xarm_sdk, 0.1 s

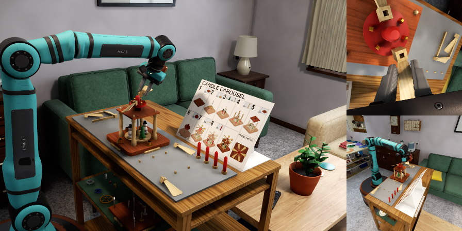R 603 12 240, -16 39 -90, -47 78 42, 22. Base. Camera -205 -1133 675, 61 70 -36, 77 -64 4
arm.set_servo_cartesian([602.8, 11.8, 240.1, 155.0, 3.3, -150.6])
arm.set_gripper_position(173)
base.move(0.0, 0.0, 0.0)

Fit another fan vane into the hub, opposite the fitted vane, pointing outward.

arm.set_servo_cartesian([601.6, 11.4, 232.6, 154.9, 3.3, -150.6])
arm.set_gripper_position(66)
base.move(0.1, 0.1, 0.0)
